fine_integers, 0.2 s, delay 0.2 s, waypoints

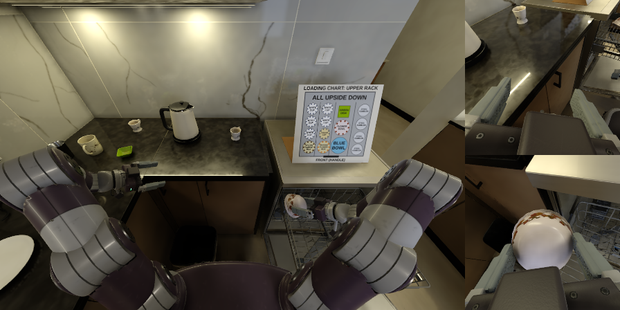R 389 -316 809, 55 53 -65, 57 -80 -17, 89. L 451 317 958, 56 -70 -44, -83 -49 -27, 94. Base. Head 0 43. Camera 24 0 1467, 73 0 -68, 0 -100 0
38901,-31568,80857,-24428,-6784,-10296,8948,45107,31733,95786,20133,-13752,14476,9400,0,0,0,7,7509

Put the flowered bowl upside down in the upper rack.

38908,-42568,75857,-27170,-4223,-7920,7777,45099,44733,96786,24601,-9853,13038,9400,47,-60,7,135,7473
